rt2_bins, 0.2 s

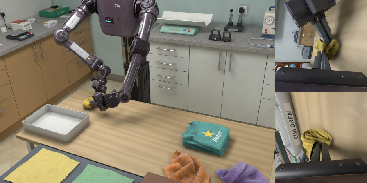R 402 -31 29, 71 -2 -71, -71 2 -71, 5. L 455 -7 54, -21 -90 -37, -10 40 -91, 2. Base. Camera 1709 1064 985, -76 -45 -47, -48 88 -5

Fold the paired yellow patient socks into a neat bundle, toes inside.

0 122 128 132 128 128 128 237 128 128 128 128 128 128 248 128 128 128
